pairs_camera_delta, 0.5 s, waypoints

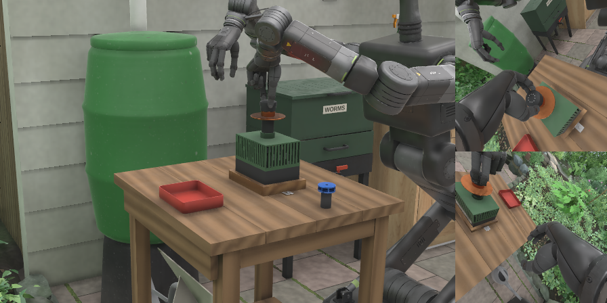R -5 -225 1861, 0 97 26, -58 21 -79, 48, tips 15 16 125, 24 78 126, 6 78 125, -10 40 66, -22 39 59. L 106 -130 1629, 0 96 26, 14 26 -95, 34, tips 14 -23 124, 24 -72 125, 7 -73 125, -10 -40 60, -21 -40 54. Base. Camera 519, 1 -97 -26

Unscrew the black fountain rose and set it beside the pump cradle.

R: position x=+0 y=+0 z=+0 rotation rx=+0.1 ry=+0.0 rz=+0.0 grip=-1 thumb thumb_x=+0 thumb_y=-1 thumb_z=+0 index index_x=+0 index_y=+0 index_z=+0 middle middle_x=+0 middle_y=+0 middle_z=+0 ring ring_x=+0 ring_y=+0 ring_z=+0 little little_x=+0 little_y=+0 little_z=+0 | L: position x=+0 y=+0 z=+1 rotation rx=-0.2 ry=-36.0 rz=-9.9 grip=-15 thumb thumb_x=+6 thumb_y=-28 thumb_z=-9 index index_x=-2 index_y=+13 index_z=-3 middle middle_x=-2 middle_y=+16 middle_z=-5 ring ring_x=+0 ring_y=-1 ring_z=-4 little little_x=+0 little_y=-1 little_z=-3 | base forward=+0 left=+0 turn_left=+0.0
